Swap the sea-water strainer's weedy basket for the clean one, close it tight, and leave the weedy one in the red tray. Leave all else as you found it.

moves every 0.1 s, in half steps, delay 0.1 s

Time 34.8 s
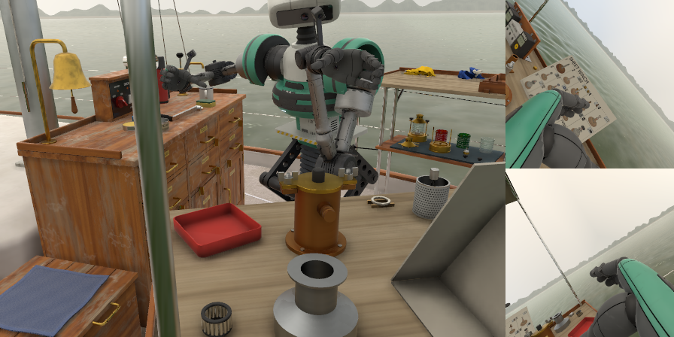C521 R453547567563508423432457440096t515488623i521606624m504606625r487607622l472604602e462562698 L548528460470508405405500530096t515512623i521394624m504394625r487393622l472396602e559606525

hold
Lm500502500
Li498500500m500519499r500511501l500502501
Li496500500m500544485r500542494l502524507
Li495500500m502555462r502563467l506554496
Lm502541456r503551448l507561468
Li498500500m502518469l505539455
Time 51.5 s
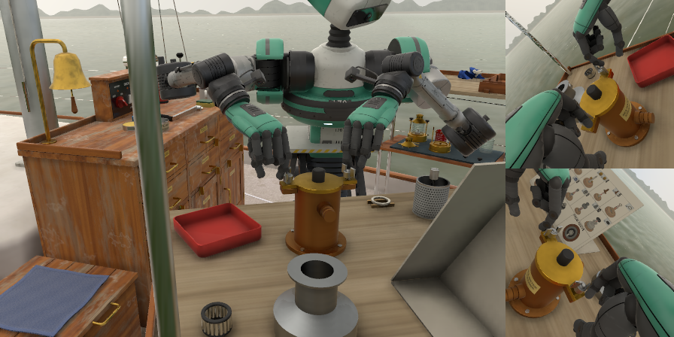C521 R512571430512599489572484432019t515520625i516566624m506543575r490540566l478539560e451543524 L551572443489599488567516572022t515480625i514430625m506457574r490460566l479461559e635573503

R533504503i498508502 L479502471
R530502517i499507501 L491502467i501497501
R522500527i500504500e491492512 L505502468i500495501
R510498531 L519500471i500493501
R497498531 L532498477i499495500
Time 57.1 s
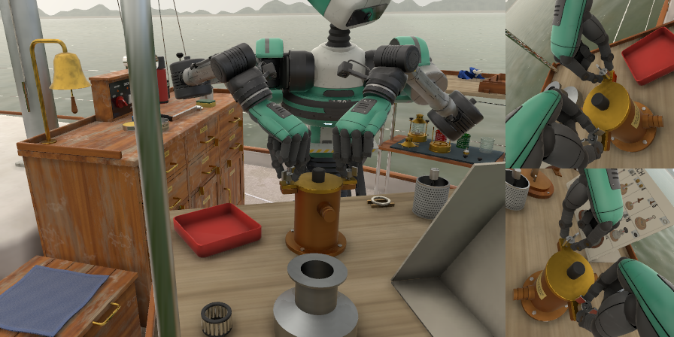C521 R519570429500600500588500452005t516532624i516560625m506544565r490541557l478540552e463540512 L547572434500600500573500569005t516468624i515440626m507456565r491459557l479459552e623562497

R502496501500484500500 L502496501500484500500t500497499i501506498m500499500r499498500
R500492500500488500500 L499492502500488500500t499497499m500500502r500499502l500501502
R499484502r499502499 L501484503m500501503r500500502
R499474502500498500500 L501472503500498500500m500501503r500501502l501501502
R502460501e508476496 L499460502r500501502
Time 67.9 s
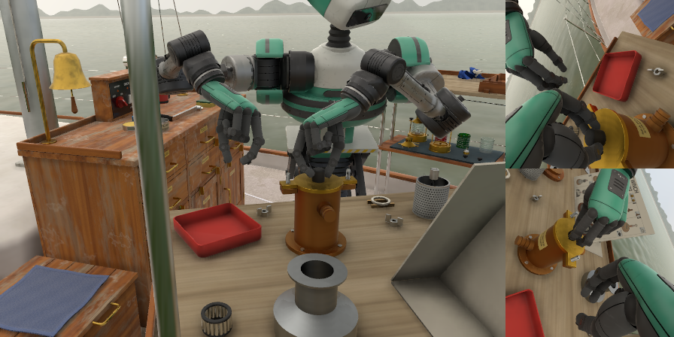C521 R495563430493595470593495463021t515529625i523565625m506565625r490540566l479539560e450540527 L533572432495594468600505499016t515469624i525439625m507437625r491460559l479461554e615560496

L501466503t502479493i497511496m499509496
L501452503t502478492i497512496m499510496r499499499l500499499
L501434503i497513496l500499499
L505438527r499499499
L512462562r500499499l500499499e534506500
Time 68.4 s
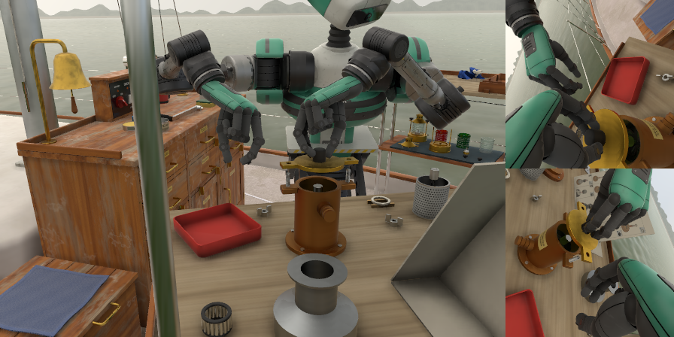C521 R495563430493595470593495463021t515529625i523565625m506565625r490540566l479539560e450540527 L533560432494594467600505499015t515468624i523439626m506437625r490459557l479459552e613554495

R516498502 L518498585e552536504
R543498505 L521528590e554552509
R563498503 L519554583e551562516
R571500504 L515570576e548562521
R573498503 L513580564
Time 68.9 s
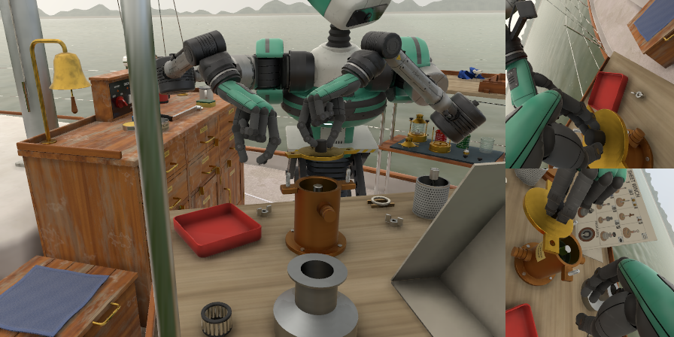C521 R505563431493595470593495463021t515529625i523565625m506565625r490540566l479539560e451540525 L537565453494594467600506499015t515468624i523439626m506437625r490458556l478459551e625563497

R575500506 L510586555
R573500505 L509590541
R571500504 L506594532
R566500505e520490480 L505586521
R558502504 L504570512
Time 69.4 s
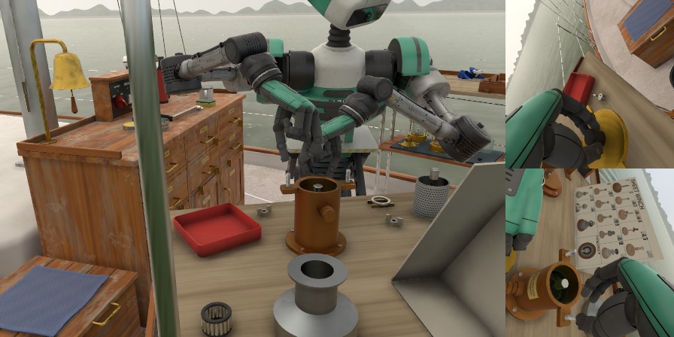C521 R524563432493595470593495463021t515529625i523565625m506565625r490540566l479539560e456539519 L539590465494594467600505499015t515468624i523439626m506437625r490458556l478459551e635579505

R539500503 L502552507
R516500502 L501540504
L499528502
L499522502
L499512502
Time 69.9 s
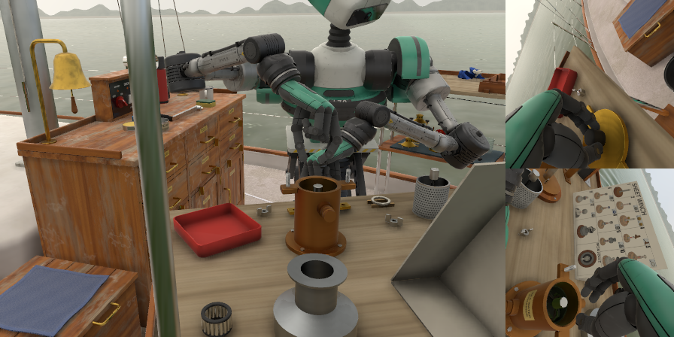C521 R530563432493595470593495463021t515529625i523565625m506565625r490540566l479539560e459537516 L539602466494594467600505499015t515468624i523439626m506437625r490458556l478459551e638585510

hold
hold
hold
R508516501 L500502500t501485495i499509497m500507497r500499500
R515532499 L500500500t500495499i500503499m500502499r500499500
R515540499 Lt500501500i500499500m500499500r500501500
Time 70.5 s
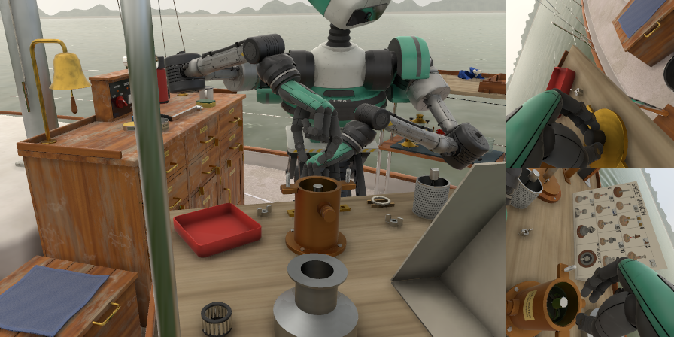C521 R531564432493595470593495463021t515529625i523565625m506565625r490540566l479539560e459538516 L539603466494594467600506499015t515469624i523439626m506437625r490458556l478459551e638586511

R509536499 L500496500t500501500i499498500m500499500r500501500
R504532501 L500486500t500502500i499498500m500498500
R500528500 L500472500t500502500i500498500m500498500
R499524502 L502452501500498500500t500506500i500492500m500494500r500500502l500501501
R499522502 L506436500500496500500t500511500i500488499m500489500r500500504l500501503
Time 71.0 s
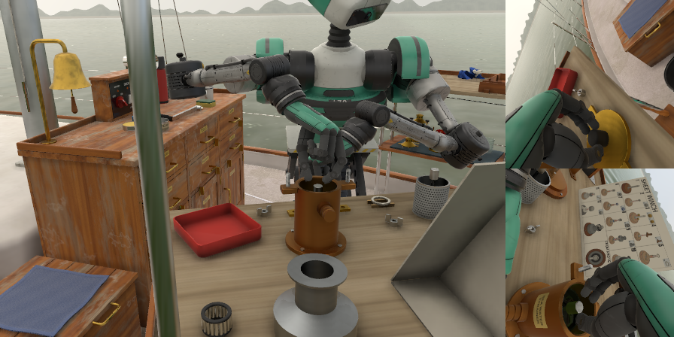C521 R533574432493595470593495463021t515529625i523565625m506565625r490540566l479539560e459542516 L539601466495594467600505499021t515472624i523436626m506435625r490458556l478459551e637585510

R500518500 L522424499503490499500t500515500i500485499m500485500r500501503l500501503
R500514500 L539420497503486499500t500512500i500488500m500488500r500501506l501501505
R500508500 L561426496502484501500
L576438495502484501500r500500504l500500503
R502500501 L587452495504486499500l500500502
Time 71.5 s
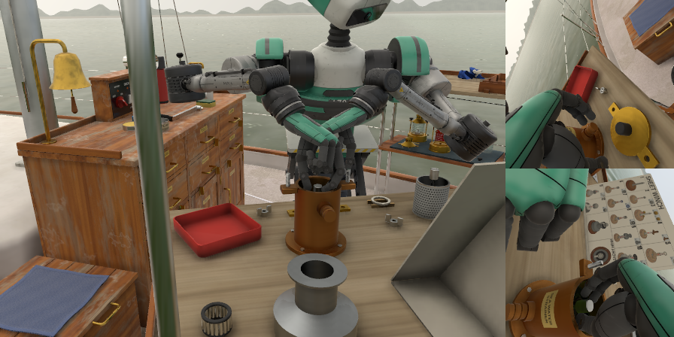C521 R533578432493595470593495463021t515529625i523565625m506565625r490540566l479539560e459543516 L547582465497595468600505508054t515487624i523418626m506418625r490460563l479460556e640578506

L594464493504486499500r500500502l500500502
L596474492503486499500
L598480493502486501500
Ri501500501 L598484493502488501500
L600488493503488499500
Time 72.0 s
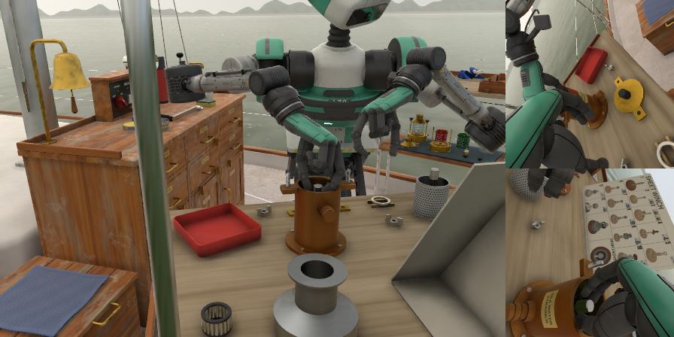C521 R533578432493595470593495463021t515529625i523564625m506565625r490540566l479539560e459543516 L571572464501595470598506521056t515489624i523418626m506418625r490459566l478460559e656574513

L600492493503486499500
L598496495503486499500
Ri500501500 L587498495503488499500
L570498493503488499500
L540498495
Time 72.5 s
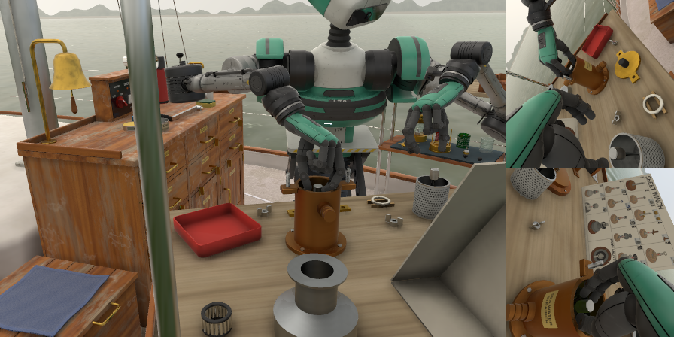C521 R533578432493595470593495463020t515529625i524564626m506564625r490540566l479539560e459543516 L597571463504596472594506533056t515489624i523418626m506418625r490459566l478460559e672572525

Ri500502500m501501500 L513500498
hold
hold
Rt500504500i500497500m500498500 L494514500t500497500i500502500m500503500
Rt500506500i500495500m499495500 L488528498t500495500i500504500m500505500
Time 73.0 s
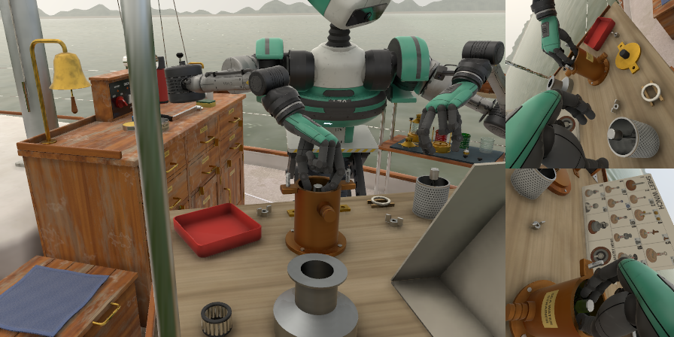C521 R533578432493595470593495463021t515529625i524564626m507565625r490540566l479539560e459543516 L602571463505596473593505535056t515489624i523418626m506418625r490459566l478460559e674571528

Rt500506500i500494500 L486538497t500495500
Rt500506500i500494500m500499500 L490538498t500496500i500505500m500505500
Rt500501500i500494500 L494536500t500496500i500506500m500505500
Rt500503499i500498499m500498499 L497530501t500496500i500506500m500505500
Rt501509497i499496498m500494498r500500499l500500499 L499522502t500496500i500507500m500505500
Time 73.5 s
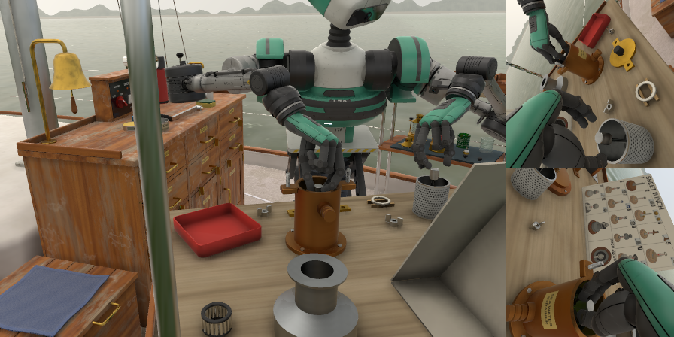C521 R533578432493595470593495463012t515534625i524558626m507563626r490540566l479539560e459543516 L600580462505596473593505536043t515483624i523424626m506425625r490459566l478460559e674575530

Rt502515495i499495498m499492497r500500497l501500497 L500514500t500496500i500507500m500505500
Ri499495498 Lt500496500i500507500m500505500
Rr500500497l501501497 L500502500t500496500i500507500m500505500
Rt501513496i498495498m500492497r500500497l501501497 Lt500496500i500507500m500505500
R500496500 Lt500495500i500507499m500505500
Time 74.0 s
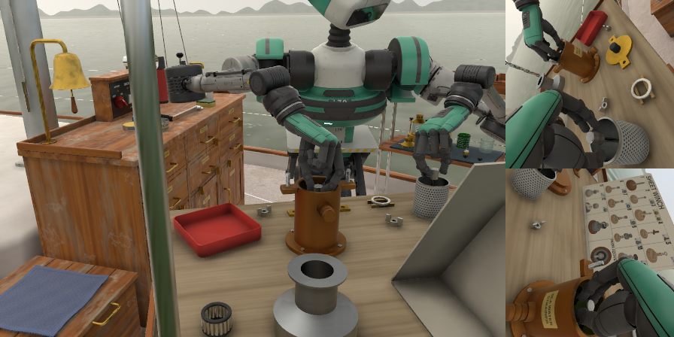C521 R533578432493595470593495463009t515536624i524557625m506562626r490540563l479539557e459543516 L600583462505596473593505536028t515477624i523435626m506432625r490459566l478460559e675576532

R500492500t501514495r500500497l500500498 Lt500495500i500507499m500505500
R499486502i499494498m500491496l500500498e500488500 Lt500495500i500506500m501505500
R499480502r500501497l500500498 Lt500495500i500505500m501505500
R499474502l500501498 Lt500495500i500500499m500505500
R502468501t501516495i499493498m500490496r500501498 Lt500499500m500506500
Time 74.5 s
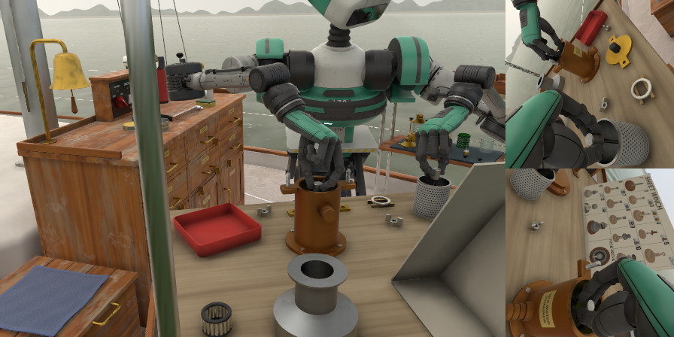C521 R533576432493595470593495463009t515536624i524557625m506562626r490540559l479540553e459542516 L600583462505596473593505536013t515470625i524444626m507440626r490459566l478460559e675576532

R502458501t501517494r500501498l500501499 Lt500495498i500504499m500503498
R502444501l500501499 Lt501488497i499507499m499505497r500500498l501500498
R500434500r499501499 Lm499504497r500500497
R502426501m499489495r499502499 Lt501488496m499505497l501500497
R501422503e510468495 Lt501488496i499506498m500506497r500500497
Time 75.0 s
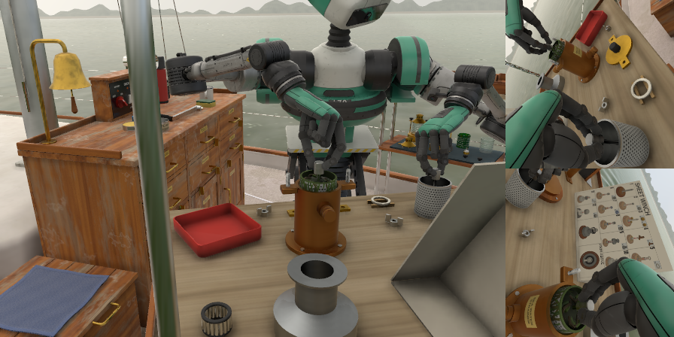C521 R533565432493595470593495463008t516536624i524556625m507562626r490542556l478542551e460538515 L600583462505596473593505536010t515468625i524446625m506441626r490459564l479460557e675576532

R499420502e512462496 L499496502m500507497r500500497l500500498
R497420501500502500500 L499492502l500500498
R495422502500504500500 L499484502r500500497l500500498
R486430503500506500500 L499474502
R466450505500510500500 L498452499r500499497l500499498
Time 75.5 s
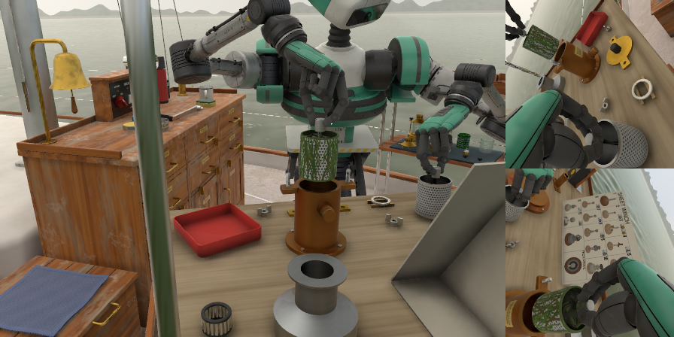C521 R532544432493595470592495462008t516536624i524556625m506562625r490543556l478542551e464530514 L600582462505596473593505536009t515468624i524447625m506441625r491460560l479460554e674575531

R446472508500514500500 L496432499500502500500t501487496l500499498
R430494511500514500500 L487414495500508500500t501486495i498507497m500508496
R425502513498512499500e459504536 L474404491500512500500t501484495i498508497m500509496r499499499l500499499
R423510513500512500500 L457406483500512500500r499499499l500499499
R425516513500512500500 L442416477500512500500
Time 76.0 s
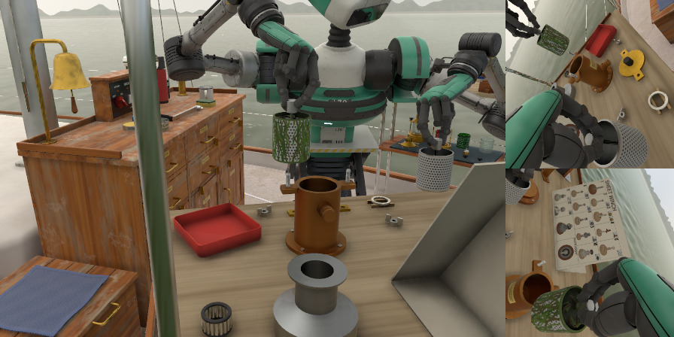C521 R518538434490595471588494452008t515536624i524556625m506562625r490543556l478542551e458528520 L597564461504596473595505531008t515468624i524447625m507441625r490459557l479459552e669569520

R427522514500510500500 L428428470500514500500r500499499
R428524512500508500500 L419442465500514500500
R429528513501508503500 L412454462500512500500
R432532512502510501500 L408464461499512502500
R436532511500510500500 L406472460497512501500
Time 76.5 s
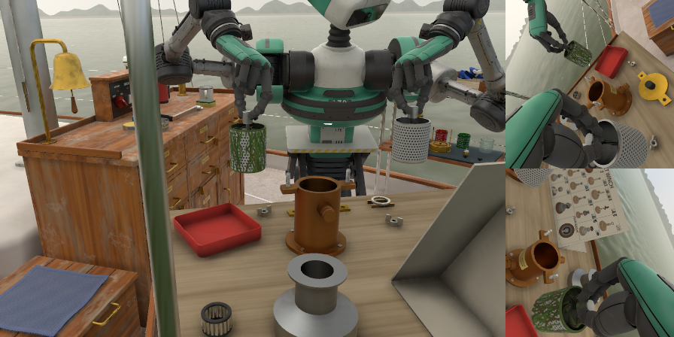C521 R499544437487595472583495444008t516536624i524556625m506562625r490543556l478542551e448533529 L578546452501596473598504519008t515468624i524448625m507441625r490457556l478458551e650557502

R441532511500508500500 L406480460497512501500
R449532511500508500500 L404486459497512501500
R459530509500506500500e485506529 L403492457497512501500
R477518505499504502500 L403498457497512501500
R492504504 L405500457499512502500
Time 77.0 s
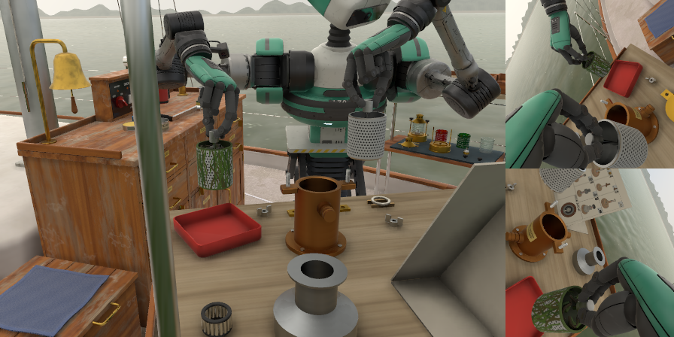C521 R484554439485595473578495438008t516536624i524556625m506562625r490543556l478542551e443537538 L552541441498596473600504508008t515468624i524448625m507441625r490457556l478458551e627546495

L416506461499512502500
L431506469497510501500e433454510
L460504481e466468507
L488498491
R502494501
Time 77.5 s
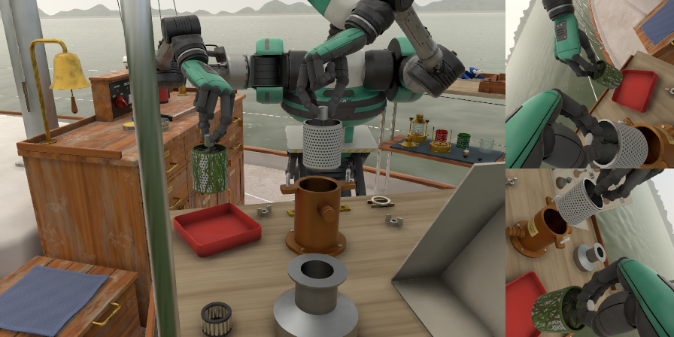C521 R482555439484595473578495438008t516536624i524556625m506562625r490543556l478542551e442537539 L532542432496596474600504499008t515468624i524448625m507441625r490457556l478458551e607535496

hold
L502500501499500502500
hold
R501514503 L499508502502500501500
R505540504 L499520504504500499500e507502498
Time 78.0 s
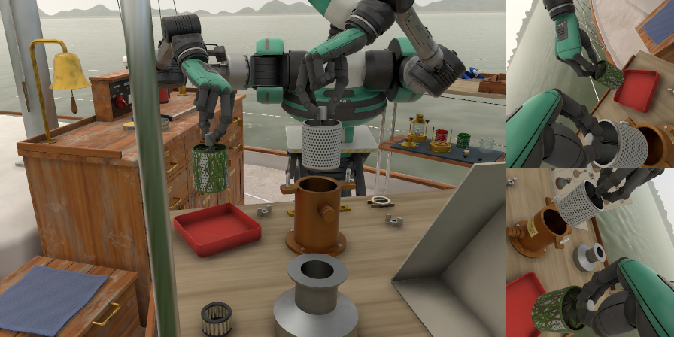C521 R482554439484595473578495438008t516536624i524556625m506562625r490543556l478542551e443537539 L532542431495596473600505499008t515468624i524448625m507441625r490457556l478458551e608535496

R505562504 L499530504506500500500t502484495i497508496e514502497
R504568501 L499532502e517506495
R503566503 L501536503504500501500e517516495
R503558503 L501534503e512520496
R501550503 L501542503e513522494
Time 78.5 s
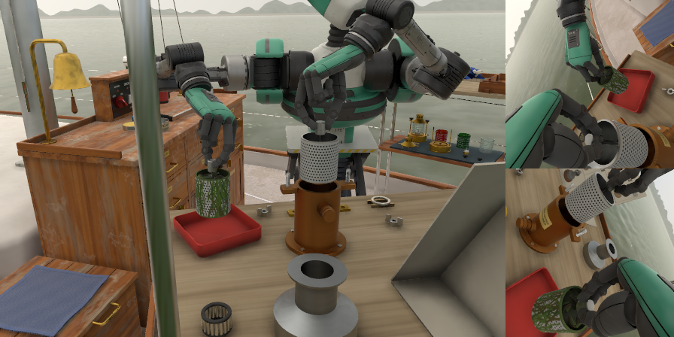C521 R483569440484595473578495438008t516536624i524556625m506562625r490543556l478542551e441541542 L532550432495597477600505499008t515468624i523447625m507441625r490457556l478458551e611537495

R500540500 L499552502e514534497
R501534503 L500562500e514540497
R501524503 L502566501
R501516503 L502568501
L499562502
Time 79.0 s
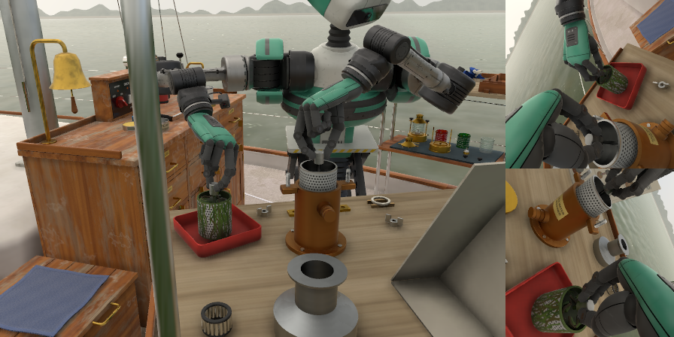C521 R483581440484595473578495438008t516536624i524556625m506562625r490543556l478542551e440544543 L532565432495597477600505499008t515468624i523447625m507441625r490457556l478458551e615546495

L502554501
R500502500 L500542500
L500532500
L499524502
L502514501
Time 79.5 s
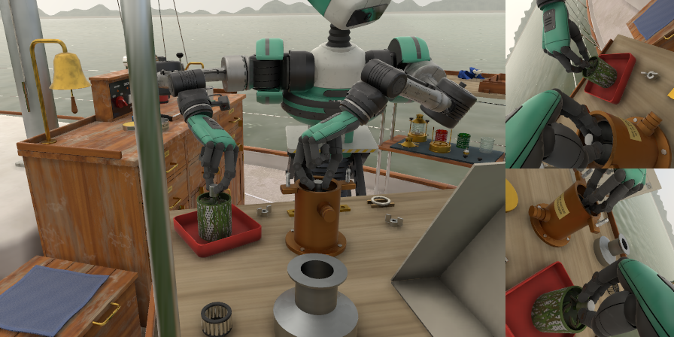C521 R483581440484595473578495438008t515536624i524556625m506562625r490543556l478542551e440544543 L532578432494597477600506499008t515468624i523447625m507441625r490457556l478458551e617554495

L502506501
hold
L500502500
hold
Rt500509498i499497499m500494498 Lt501492498i499504499m499504498
Rt501500500i500501500m500499500 L500500500t500499500i500500501m500501500
R500500500t500499500m500501500 Lt500501500i500499500m500499500
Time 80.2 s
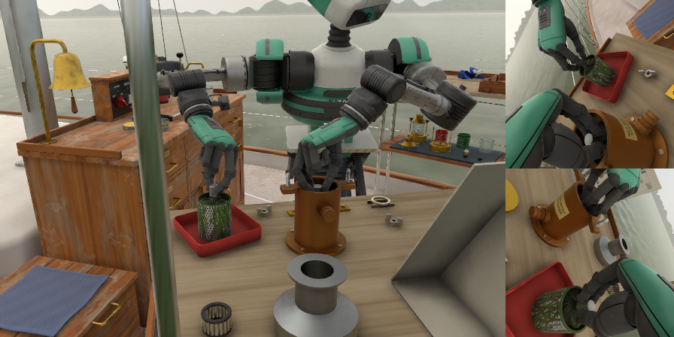C521 R483581440484595473578495438008t515536624i524556625m506562625r490543556l478542551e440544543 L532580432494597477600506499009t515468624i523447625m507441625r490457556l478458551e617555495

Rt500499500i500502500m500502500 L501498498t500501500i500498499m501498500
R500492500t500499499i500503500m500502499 L500492500t500502499i500498499m500498499
R500482500t500498499i500503500m500502499 L500480500t500502500i500497500m500497500
R500472500t500492499i500510500m500508499r500498504l501498502 L499460502t500504500i500496500m500495500
R502464501t500490500i500511500m500508500r500499504l501497503 L499440502t500502500i500497500m500497500
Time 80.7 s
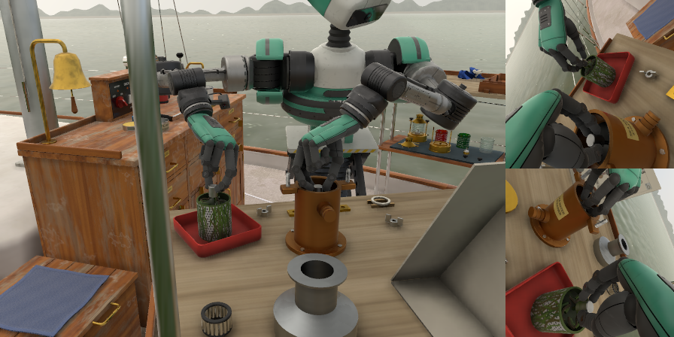C521 R483580440484595473578495438014t515533624i524559625m506565625r490543556l478542551e440544543 L532578432494597477600506499014t515471624i523444625m507439625r490457556l478458551e617554495

R502456501m500504500r500498507l500498505 L503434514498500499500t501500500i500494500m500498500r500501502l500501502
R500450500l500499504 L512442538494500500500t500498500i500494501r500501504l500501503e536478496
R500460500r500500503 L521468561492500499500r500503505l501503504e561504501
R502480501m500499500r500500502l501500502 L527506580494500500500r500501506l501501505e574530507
Rr500500502l501500502 L527542584496500501500i500499500l500500503e576546513
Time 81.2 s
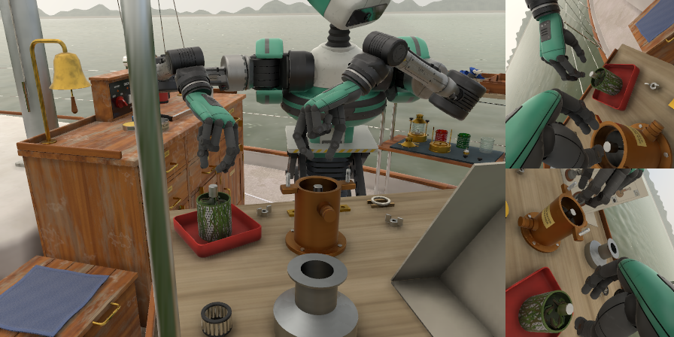C521 R483569440485595473578495438032t515523624i524570625m506571625r490541563l478539557e441541542 L534565439495596473600505499020t515472624i523437625m507435625r490459560l478460554e623549495

L526560582496500501500r500499503l500500503
Rr500500502l500500502 L522570574496500501500r500500502
L519578566r500500502
R499498502 L516578555498502499500l500500501
L512572543498502499500
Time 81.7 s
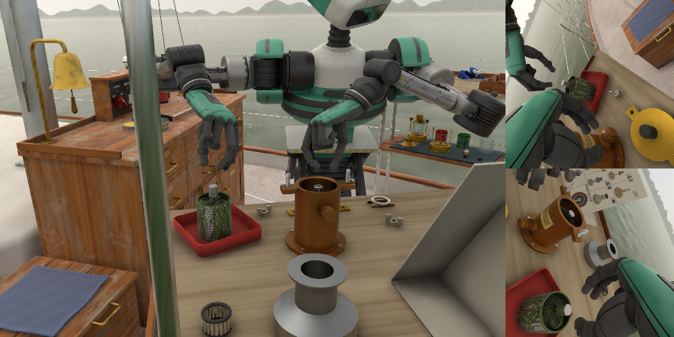C521 R484569440484595473578495438032t515523624i524570625m506570625r490541566l478539560e441541542 L540580459494595469600506499021t515471624i523436625m507435625r490460565l478461558e640562500

L508550526498500499500
L504524512l501500501
hold
hold
Ri500501500
